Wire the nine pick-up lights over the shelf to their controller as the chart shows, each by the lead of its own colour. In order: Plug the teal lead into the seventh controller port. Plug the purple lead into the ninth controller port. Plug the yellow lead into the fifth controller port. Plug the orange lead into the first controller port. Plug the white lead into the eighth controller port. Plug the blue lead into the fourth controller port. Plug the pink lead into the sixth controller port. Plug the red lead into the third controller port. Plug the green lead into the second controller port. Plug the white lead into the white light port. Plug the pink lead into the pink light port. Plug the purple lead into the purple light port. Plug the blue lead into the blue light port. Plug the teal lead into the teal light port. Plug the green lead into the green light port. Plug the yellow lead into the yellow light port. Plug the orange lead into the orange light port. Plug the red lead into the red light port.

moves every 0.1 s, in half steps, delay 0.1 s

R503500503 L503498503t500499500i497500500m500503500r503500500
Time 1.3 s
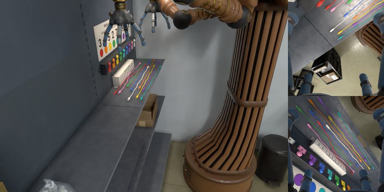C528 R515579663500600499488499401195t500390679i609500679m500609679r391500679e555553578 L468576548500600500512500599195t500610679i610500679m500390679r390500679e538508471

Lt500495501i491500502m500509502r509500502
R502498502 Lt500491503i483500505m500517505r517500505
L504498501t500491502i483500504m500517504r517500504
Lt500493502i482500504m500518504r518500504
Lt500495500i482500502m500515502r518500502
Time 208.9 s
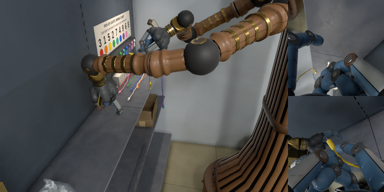C528 R488573503414549483549587500000t500528637i510501678m500477593r489501678e571580608 L452633472510592538430534437000t500471636i551500677m500522588r448500678e540550403

R530402495495502517500
R530402495494502517500 Lt500496491
R530404495493502515500 Li501500501
R528402496495504515500 Li501500501m500500504
R530404495495504517500e479464478 Lt500496492i502500501m500500504
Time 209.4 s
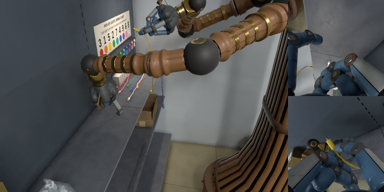C528 R495548502408536482537593495000t500528637i510501678m500477592r489501678e566572606 L452633472510592538430534437000t500471636i553500678m500521587r445500679e540550403

R528408496495502515500
R526416497495502515500 Lt500496491
R523430498496502512500
R517450500496502508500
R511490513499500503500 Lt500496492
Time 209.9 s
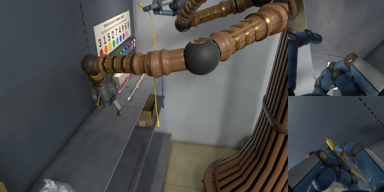C528 R502525500404523483525596490000t500528637i510501678m500477593r489501678e560562601 L452633472510592538430534437000t500472636i554500679m500522587r445500679e540550403

R508532527501500496500
R506558540503500490500 Lt500496491
R505572549503500486500
R507580553503500484500
R507582553503500484500 Lt500496492
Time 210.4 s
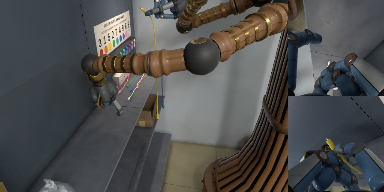C528 R503536509406530483532594491000t500528637i510501678m500477593r489501678e567571611 L452633472510592538430534437000t500472636i554500679m500522587r445500679e540550403

R507582555505500483500
R508582557505500483500e549554546 Lt500496491
R507578561503502484500
R508576563503502484500
R508572567505502483500 Lt500496492
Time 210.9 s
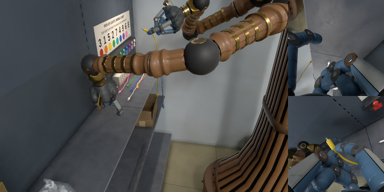C528 R505560525411544485545589494000t500528637i510501678m500477592r489501678e581585624 L452633472510592538430534437000t500472636i554500679m500522587r445500679e540550403

R509570571505504483500
R510566573503506484500 Lt500496491
R509564576503506486500
R510562579503506486500
R511556583503508484500e558524536 Lt500496492
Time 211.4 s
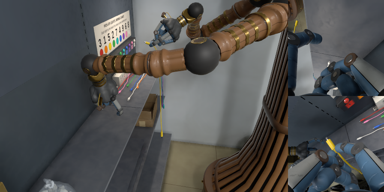C528 R507578543417555490556583495000t500528637i510501678m500477592r489501678e595593634 L452633472510592538430534437000t500472636i554500679m500522587r445500679e540550403

R510552586503510486500e556522531
R510550586503510486500e554516531 Lt500496491
R511548588503510486500e552512532
R511546590503510486500e550508531
R511546590503510486500e549506529 Lt500496492
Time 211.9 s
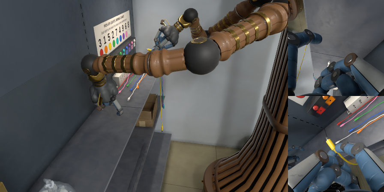C528 R509594567424565498565575491000t500528637i510501678m500477593r489501678e612599644 L452633472510592538430534437000t500472636i554500679m500522587r445500679e540550403

R510544590503510486500e546504526
R511546590503510486500e545504524 Lt500496491
R510546590504512488500e542502521
R504548588504512488500e537500519
R499552584504510488500e531498514 Lt500496492
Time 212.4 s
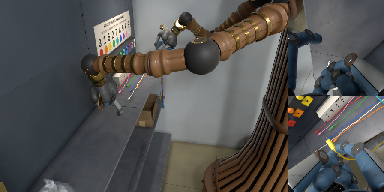C528 R512609594434575508574566486000t500528637i510501678m500477593r489501678e630602652 L452633472510592538430534437000t500472636i554500679m500522587r445500679e540550403

R487558579502508489500e521500511
R475562571503506490500e511500507 Lt500496491
R463566561502506493500
R450568548501504497500
R441568537502502499500 Lt500496492
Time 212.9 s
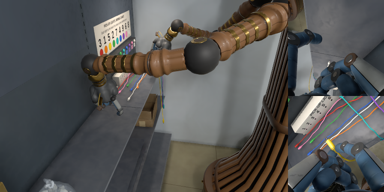C528 R507625613442580513578560482000t500528637i510501678m500477592r489501678e633602654 L452633472510592538430534437000t500472636i554500679m500522587r445500679e540550403

R436566528
R434566522 Lt500496491
R433564520501500502500
R434554518
R438540516 Lt500496492
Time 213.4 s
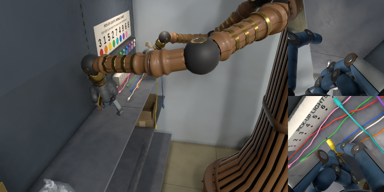C528 R488645622443581514579558482000t500528637i510501678m500477592r489501678e625601650 L452633472510592538430534437000t500472636i554500679m500522587r445500679e540550403

R449524512
R463508509 Lt500496491
R480500503
hold
Lt500496492
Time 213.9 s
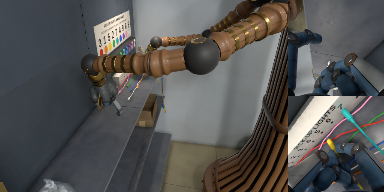C528 R475651625443581514579559482000t500528637i510501678m500477593r489501678e615598648 L452633472510592538430534437000t500472636i554500679m500522587r445500679e540550403

hold
Lt500496491
hold
hold
R502498499 Lt500496492
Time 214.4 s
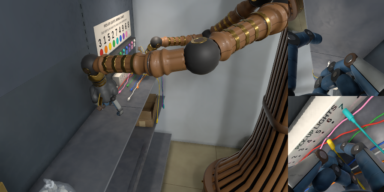C528 R475651625442581514579559482000t500528637i510501678m500477592r489501678e616598648 L452633472510592538430534437000t500472636i554500679m500522587r445500679e540550403

hold
Lt500496491
hold
hold
Lt500496492
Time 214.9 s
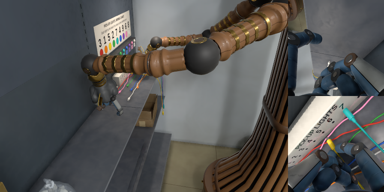C528 R475651625442581514579559482000t500528637i510501678m500477592r489501678e615598648 L452633472510592538430534437000t500472636i554500679m500522587r445500679e540550403

hold
Lt500496491
hold
hold
Lt500496492
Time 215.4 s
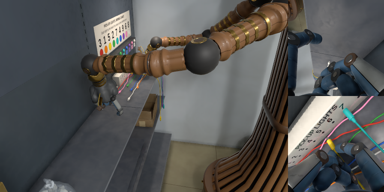C528 R475651625442581514579559482000t500528637i510501678m500477593r489501678e615598648 L452633472510592538430534437000t500472636i554500679m500522587r445500679e540550403

hold
Lt500496491
hold
hold
Lt500496492
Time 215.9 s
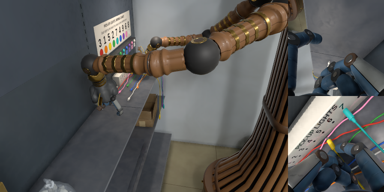C528 R475651625442581514579559482000t500528637i510501678m500477593r489501678e615598648 L452633472510592538430534437000t500472636i554500679m500522587r445500679e540550403

hold
Lt500496491
hold
hold
Lt500496492
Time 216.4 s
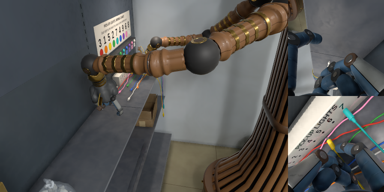C528 R475651625442581514579559482000t500528637i510501678m500477592r489501678e615598648 L452633472510592538430534437000t500472636i554500679m500522587r445500679e540550403

hold
Lt500496491
hold
hold
Lt500496492
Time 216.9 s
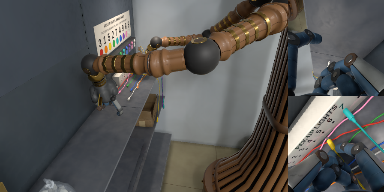C528 R475651625442581514579559482000t500528637i510501678m500477592r489501678e615598648 L452633472510592538430534437000t500472636i554500679m500522587r445500679e540550403

hold
Lt500496491
hold
hold
R499498503 Lt500496492
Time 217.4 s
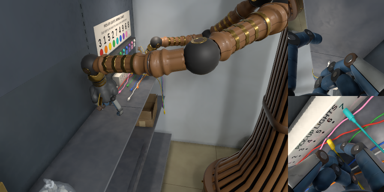C528 R475651625442581514579559482000t500528637i510501678m500477593r489501678e615598648 L452633472510592538430534437000t500472636i554500679m500522587r445500679e540550403

R495498504501500502500
R495498504 Lt500496491
R495498504501498502500
R495498504
R497498503501500502500 Lt500496492
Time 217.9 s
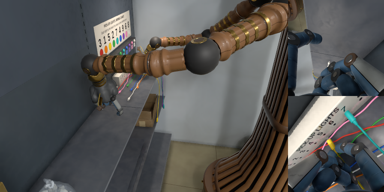C528 R473651626442580514578560483000t500528637i510501678m500477592r489501678e615598648 L452633472510592538430534437000t500472636i554500679m500522587r445500679e540550403

R496498501
R496498501 Lt500496491
R498498501
R498500501
R496500501 Lt500496492
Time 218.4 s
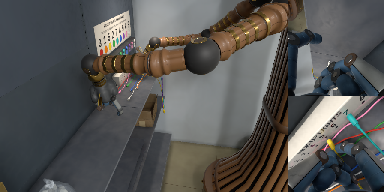C528 R472651626441580514578561483000t500528637i510501678m500477592r489501678e614597647 L452633472510592538430534437000t500472636i554500679m500522587r445500679e540550403

R497496503
R495496504 Lt500496491
R493496505
hold
Lt500496492
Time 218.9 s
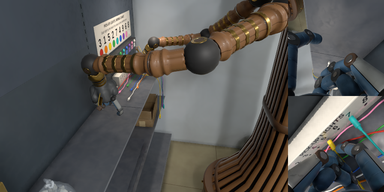C528 R470651626441580514578561483000t500528637i510503678m500477593r489503678e612596647 L452633472510592538430534437000t500472636i554500679m500522587r445500679e540550403

hold
Lt500496491
hold
hold
Lt500496492
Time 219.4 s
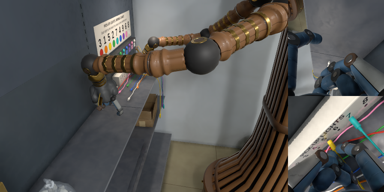C528 R470650626441580514578561483000t500528637i510503678m500477593r489503678e612596647 L452633472510592538430534437000t500471636i554500679m500522587r445500679e540550403

hold
Lt500496491
hold
hold
Lt500496492
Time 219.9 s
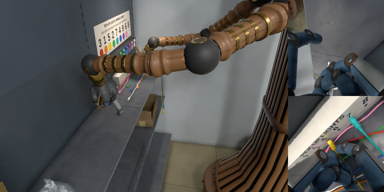C528 R470650626441580514578561483000t500528637i510503678m500477592r489503678e612596647 L452633472510592538430534437000t500471636i554500679m500522587r445500679e540550403

hold
Lt500496491
hold
hold
R496500501 Lt500496492
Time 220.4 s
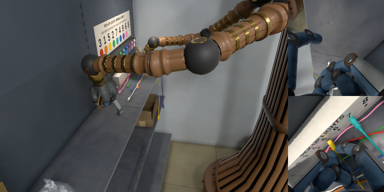C528 R470650626441580514578561483000t500528637i510503678m500477592r489503678e612596647 L452633472510592538430534437000t500471636i554500679m500522587r445500679e540550403

R492500501
R489498504 Lt500496491
R486496507
R485498506t500506489i491493495r509494496
R484498504i490491494r509493495 Lt500496492
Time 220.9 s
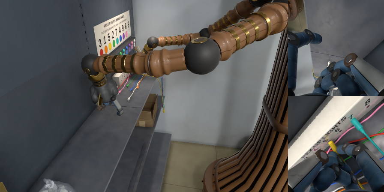C528 R468650627441580514578560483000t500528637i510506678m500477593r489506678e610595647 L453633472510592538430534437000t500471636i554500679m500522587r445500679e540550403

Rr509494495
R491498505t500506487 Lt500496491
R498500505t500506486
R505502502t500506485
R510502498 Lt500496492
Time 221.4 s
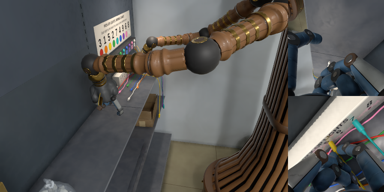C528 R468650627442580514578560483000t500528637i510505677m500477592r488506678e609595647 L453633472510592538430534437000t500471636i554500679m500522587r445500679e540550403

R512502498
R510502498 Lt500496491
hold
hold
Ri490497494r509499495 Lt500496492
